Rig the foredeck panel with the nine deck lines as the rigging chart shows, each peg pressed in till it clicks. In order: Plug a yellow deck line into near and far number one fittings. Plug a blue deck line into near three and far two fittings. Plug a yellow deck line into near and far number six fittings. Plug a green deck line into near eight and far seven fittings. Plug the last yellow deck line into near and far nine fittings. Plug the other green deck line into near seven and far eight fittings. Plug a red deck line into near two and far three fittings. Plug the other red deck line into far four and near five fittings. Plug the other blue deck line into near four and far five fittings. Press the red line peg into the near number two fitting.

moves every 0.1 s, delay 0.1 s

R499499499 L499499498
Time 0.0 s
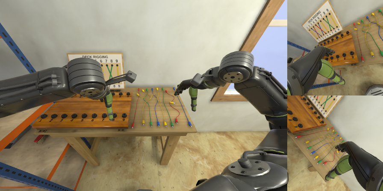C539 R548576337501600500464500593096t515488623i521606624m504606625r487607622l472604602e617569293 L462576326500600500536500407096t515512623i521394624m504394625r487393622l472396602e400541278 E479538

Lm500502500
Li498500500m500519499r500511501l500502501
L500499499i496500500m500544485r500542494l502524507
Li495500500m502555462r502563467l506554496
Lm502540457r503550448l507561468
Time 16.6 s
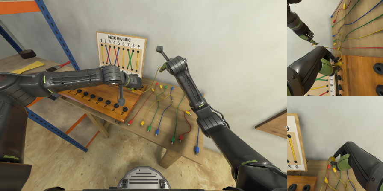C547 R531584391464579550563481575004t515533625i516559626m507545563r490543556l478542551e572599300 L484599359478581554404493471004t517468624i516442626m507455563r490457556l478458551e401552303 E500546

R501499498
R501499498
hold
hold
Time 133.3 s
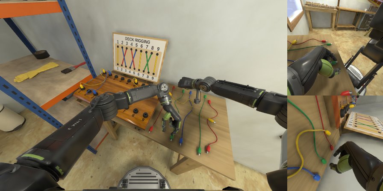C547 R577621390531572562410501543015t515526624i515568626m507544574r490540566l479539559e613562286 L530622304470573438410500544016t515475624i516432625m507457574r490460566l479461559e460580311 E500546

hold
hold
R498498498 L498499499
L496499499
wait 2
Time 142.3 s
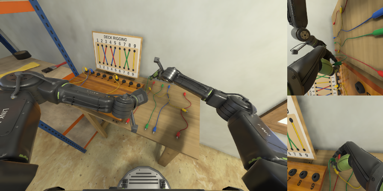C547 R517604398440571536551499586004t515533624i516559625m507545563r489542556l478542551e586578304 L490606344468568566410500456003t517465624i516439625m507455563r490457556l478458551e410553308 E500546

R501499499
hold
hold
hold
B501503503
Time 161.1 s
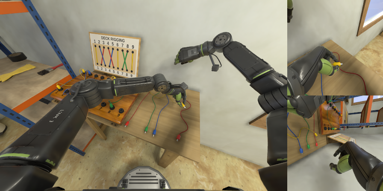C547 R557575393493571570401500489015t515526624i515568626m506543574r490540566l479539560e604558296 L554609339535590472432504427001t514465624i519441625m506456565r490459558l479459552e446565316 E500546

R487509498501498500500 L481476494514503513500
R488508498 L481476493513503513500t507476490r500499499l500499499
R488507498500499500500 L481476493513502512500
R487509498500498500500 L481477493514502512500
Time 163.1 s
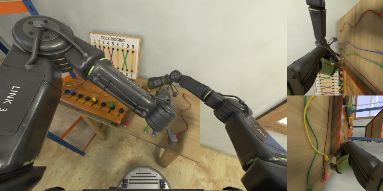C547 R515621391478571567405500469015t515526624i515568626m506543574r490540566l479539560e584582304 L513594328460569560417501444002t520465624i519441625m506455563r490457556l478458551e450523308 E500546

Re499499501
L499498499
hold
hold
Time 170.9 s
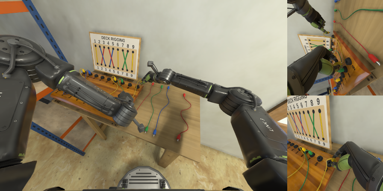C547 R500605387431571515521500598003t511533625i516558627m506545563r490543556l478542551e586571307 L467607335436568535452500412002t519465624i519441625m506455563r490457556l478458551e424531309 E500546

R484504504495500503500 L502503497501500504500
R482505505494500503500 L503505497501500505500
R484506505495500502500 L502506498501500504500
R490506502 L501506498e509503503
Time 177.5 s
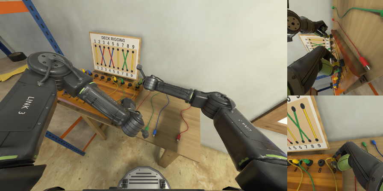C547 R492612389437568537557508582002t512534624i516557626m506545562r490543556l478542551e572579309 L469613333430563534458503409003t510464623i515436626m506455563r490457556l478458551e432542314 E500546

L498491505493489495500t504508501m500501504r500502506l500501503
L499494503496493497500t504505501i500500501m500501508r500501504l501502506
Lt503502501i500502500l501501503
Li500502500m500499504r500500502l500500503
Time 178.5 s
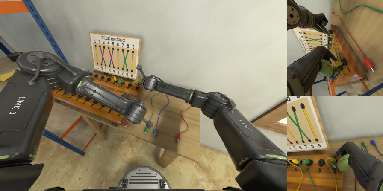C547 R492612389437568537557508582002t512534624i516557626m506545562r490543556l478542551e572579309 L468611335430568521470498405012t515472624i515434625m506457573r490459564l478460559e429541313 E500546

hold
L500500499t500496500i500505500
Lt500496500i500505500
Ri508462477 Lt500496500i501505500
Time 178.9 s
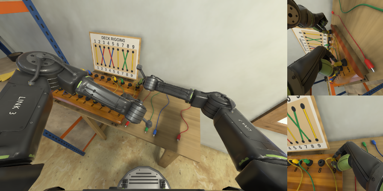C547 R492612389437568537557508582002t512534624i516557626m506545562r490543556l478542551e572579309 L468611335430568521470498405006t515468624i515439626m506457574r490460566l479460559e428541313 E500546

Lt501495499i501506498
Lt502481493i503520492m500500498r500500498l500500498
Lt504468485i506532483m500500497r500500497
Lt505464481i508535480m500500497r500500497l500500497
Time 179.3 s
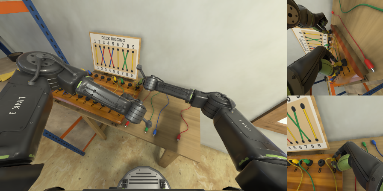C547 R492612389437568537557508582002t512534624i516557626m506545562r490543556l478542551e572579309 L468611335430568521470498405003t515466624i516441625m506457573r490460565l479460558e428541313 E500546

Lt505464481i508536479m500500497r500500497
Lt505465482m500500497r500500497l501499498
Lm500500497r500500497l501499498
Lm500500497r500500497l500499498
hold
Lm500500497r500499497l500500498
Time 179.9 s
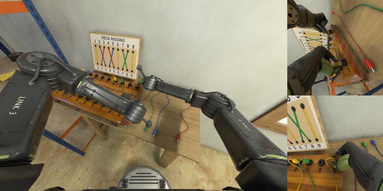C547 R492612389437568537557508582002t512534624i516557626m506545562r490543556l478542551e572579309 L468611335430568521470498405001t515465624i516441625m507456568r490460559l479459554e428541313 E500546

hold
L501500497501500500500m500500497l500499498
L500501497
L500502497501500500500t504472487i506530485m500499498r499499499l500499498
L499503496500502500500m500499498
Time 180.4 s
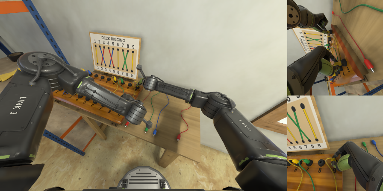C547 R492612389437568537557508582002t512534624i516557626m506545562r490543556l478542551e572579309 L468612335430568522470499405001t515465624i516441625m507456564r490459557l478458552e429541313 E500546

L499503496500506500500t505469485i507534482r500499499
L498504495499509500500t506466483i508537479r500498499e491495498
L497504495499512500500e490494496
Re500496501 L497504495499514500500e485494495
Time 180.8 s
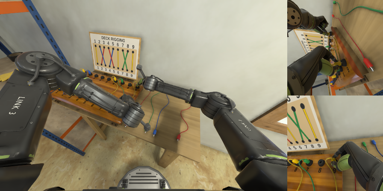C547 R492612389437568537557508582002t512534624i516557626m506545562r490543556l478542551e572580309 L468612334432568528463500407002t514464623i516441625m507455562r490458556l478458550e427540313 E500546

L497505494499515500500e484496495
L496505495499515500500e482496494
Rt509540479 L496505495498515500500e480496493
L496505495498512500500e484497494
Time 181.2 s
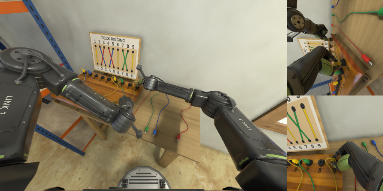C547 R492612389437568537557508582002t513534624i516557626m506545562r490543556l478542551e572578310 L468612334440568542444501417002t514464623i516441625m507455562r490457555l478458550e421537311 E500546

L497505496e491500497
hold
hold
hold
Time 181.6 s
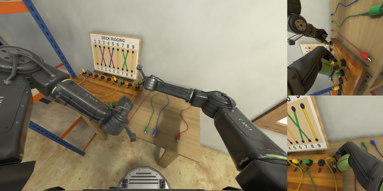C546 R492612389437568537557508582002t513534624i516557626m506545562r490543556l478542551e572578310 L468612334445568548435501424002t514464623i516441625m507455562r490457555l478458550e418536309 E500546

L498505498497496501500
L498506498497492501500
L498507498498489501500
L498507497498486501500
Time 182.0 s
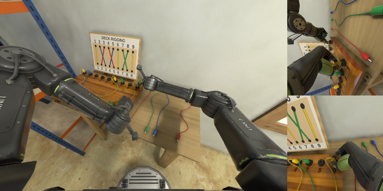C546 R492612389437568537557508582002t513534624i516557626m506545562r490543556l478542551e572578310 L468612334442568544440500420002t514464623i516441625m507455562r490457555l478458550e419537310 E500546

L498507497498485500500
L498508498498485500500
L497508498498485501500e514509506
L497508498498486501500t507466482e513508505
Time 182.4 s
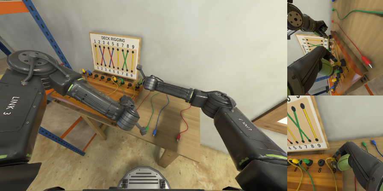C546 R492612389437568537557508582002t513534624i516557626m506545562r490543556l478542551e572578310 L468612334434568532457501410001t513464623i516440625m507455562r490457555l478458550e425540313 E500546

L497508497498491501500
L497506496498496500500
R500499499
hold
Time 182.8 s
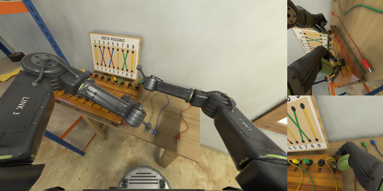C547 R492612389437568537557508582002t513534624i516557626m506545562r490543556l478542551e572578310 L468613334430568523469500405001t514464623i515440626m507455562r490457555l478458550e429542314 E500546

Rt506531486i505470485 Lt504474489i506530486
Rt502511497i501489497 L499502498t501491497i502511497
R500498499t500499500i500501500 L500499499t500501500i500499500
Rt500497500i500503500 L500499499t500503500i500497500
R500497499t500496499i499504499 L500498500t500504500i500496500
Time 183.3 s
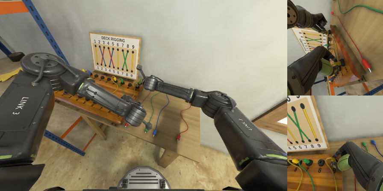C547 R493612389437568537557508582004t513533625i516559627m506545562r490543556l478542551e572578310 L468613334430568522470499405003t514465623i515438626m507455562r490457555l478458550e429542314 E500546

R501491498500499499500t502490499i499511498m500499505r500498503l500498503 L502493499499500500500t501509500i500493499m500501505r500502504l500502504
R503484497501498498500t502493500i499510499m500498507r500497504l500499503 L504488498498501500500m500501504l500501503
R506475496502497497500t502497501i500506500m500497506r500498506l501498506 L508482496497503499500t501505501i500497500m500501509r500502507l501502506
R508469495502496496500i499500500m500500505l501499503 L512477496496504498500r500501504l500501503
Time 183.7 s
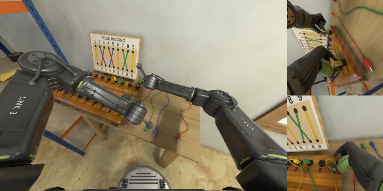C547 R493609389437569537556507582017t514524624i515568625m506544567r490541559l478541553e574577310 L469611334430569521469497405014t515473623i515432625m507456566r490458559l478459553e429540313 E500546

R511468495502493494500i500498500m500500505 L513476495494505497500i500501500m500500506
R514472495502489492500t500501500m500500502r500500502l500500502 L514479494492506496500r500500502l500500502e494484494
R515480496502486491500i500499500m500500502r500500502 L513485494490508495500e491489494
R516487497502485491500m500501502r500500502 L513491494489509495500r500500502
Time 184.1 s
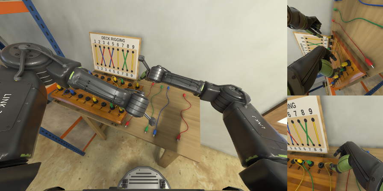C547 R498596387440573532548500588016t515525625i515568625m507543573r490540563l478540556e580569309 L475602332435573520462490408016t515475624i515432625m507457573r490459563l478461557e427534311 E500546

R517492497502484491500r500500502l500500502 L512496494488509495500r500500502l501500502
R517494497502484491500e519486493 L511498494488509495500
R516494497502483490500l501500501 L511498494488509494500m499500501
R516494497502483490500 L511497494488510494500
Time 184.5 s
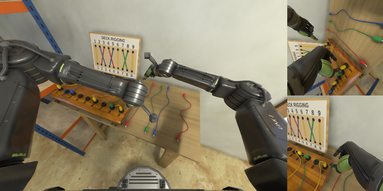C547 R505593385444580521526493596016t515525625i515568625m507544574r490540566l478540559e588563307 L480600330443581515448478417016t515475624i515432625m507457573r490459565l479461559e422533310 E500546

R516494497503483491500 L511497494488510494500
R516495497503484491500l500499500 L511498494488509495500
R516495497502484490500 L511498494489509495500
R516494497502483490500 L511498495489509494500
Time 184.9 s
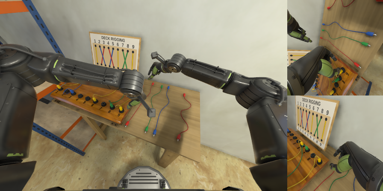C547 R512591384452587511500488599016t515525625i515568625m507544574r490540566l479539559e593558304 L486599327451587507435469431016t515475624i515432625m506457574r490459566l479461559e418535309 E500546

R516494496502483490500 L511498494488509494500
R516494497502483490500 L511497494488510495500
R516494496502483490500 L511497494488510495500
R516495496503483490500 L511498494488509494500
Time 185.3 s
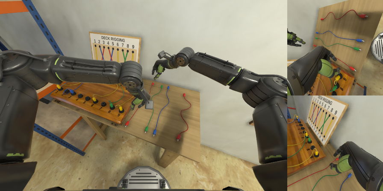C547 R520589382464593502473487596016t515525625i515568625m507544574r490540566l478539559e596556303 L491598325458591498424464447016t515475624i515432625m506457574r490459566l479461559e417539309 E500546

R516495497503484490500 L512499494488509494500e503509503
R516497498503485490500 L512499495488509495500
R517500499505486489500 L513500494488510495500
R520504501508487489500 L513503493488510494500
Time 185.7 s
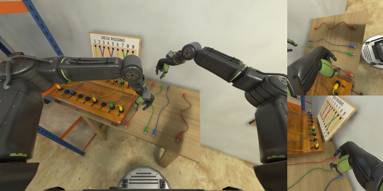C547 R528587381478598499450490586016t515525625i515568625m507544574r490540566l478539559e597555302 L496598322464592487414462465016t515475624i515432625m506457574r490459566l479461559e418543311 E500546

R522509504510489489500 L513505494488510494500
R524513506512492489500 L514506494487510494500
R525515506513493489500 L515507493487510494500
R525515507514492489500e512504491 L515507493487510494500
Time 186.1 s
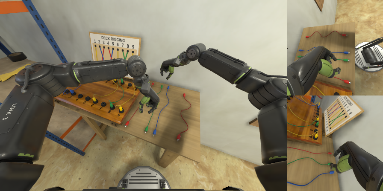C547 R538591383494599510435488575016t515525625i515568625m507544574r490540566l478539559e600556300 L503600319469592474407465486016t515475624i515432625m506457574r490459566l479461559e422551313 E500546

R525515507514492489500 L515507493487510494500
R525515507514493489500 L515507493488510494500
R525517507514493489500 L515508493488511494500
R524516507514493488500 L515508493487511494500
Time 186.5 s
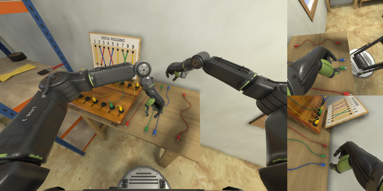C547 R550598387508595531425486565016t515525625i515568625m507544574r490540566l478539559e605559295 L510604316472588461404472507016t515475624i515432625m506457574r490459566l479461559e429559315 E500546

R524517506514493488500 L514508493487510494500
R524518506513492489500 L514509493487510494500
R521522503512491489500 L514514494487511495500
R517525500511491488500 L513520494488511495500e532520496
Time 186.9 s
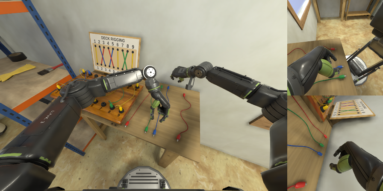C547 R561606391520584550416488553016t515525625i515568625m507544574r490540566l478539559e609563291 L516608313472581449405484527016t515475624i515432625m506457574r490459566l479461559e440568315 E500546

R511527497509491489500 L510524494489509495500e529519495
R506526495506492491500 L507525495490507495500
R502521495503494493500 L504520496493506497500
R500514496502496495500 L502514497496504498500
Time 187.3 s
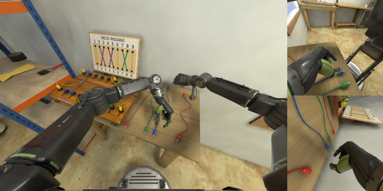C547 R567617392525573563409497541016t515525625i515568625m507544574r490540566l478539559e611568288 L521617311470574439409497542016t515475624i515432625m506457574r490459566l479461559e452577313 E500546

R499506497 L500507498
hold
hold
hold
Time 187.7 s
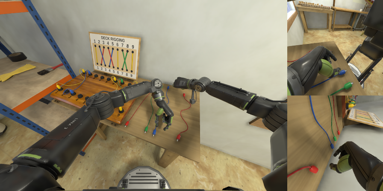C547 R568621391526571566407500537016t515525625i515568625m507544574r490540566l478539559e612570287 L522622310469572438411500545016t515475624i515432625m506457574r490459566l479461559e456580311 E500546

hold
R498498499
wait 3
B501504503
B504516512
B507530522
